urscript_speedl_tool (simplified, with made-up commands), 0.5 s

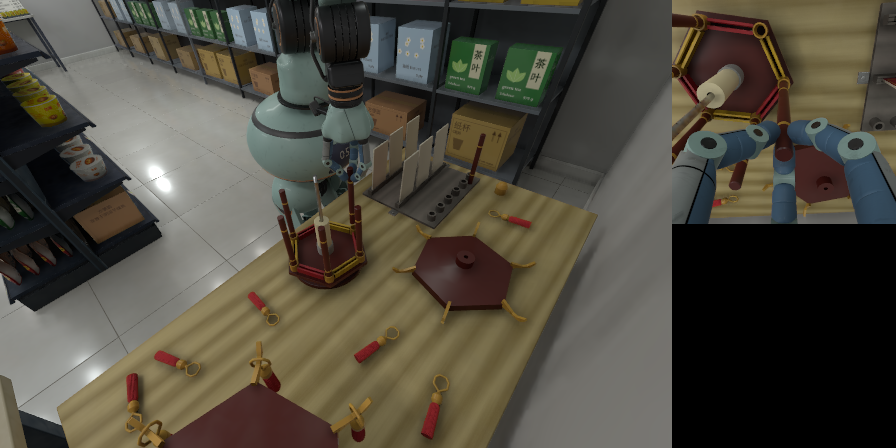R 2 361 524, 0 100 0, 97 0 23, 8, tips 0 -12 146, 10 6 146, -10 6 146. Base. Camera 562, -5 69 72, 100 8 0

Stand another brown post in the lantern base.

speedl(in_tool([-0.003, 0.003, 0.015, -0.02, -0.01, 0.00]), a=5)
rq_move(255)
set_thumb([0.000, 0.000, 0.000])
set_index([0.000, 0.000, 0.000])
set_middle([0.000, 0.000, 0.000])
set_base([0.000, 0.000, 0.000])
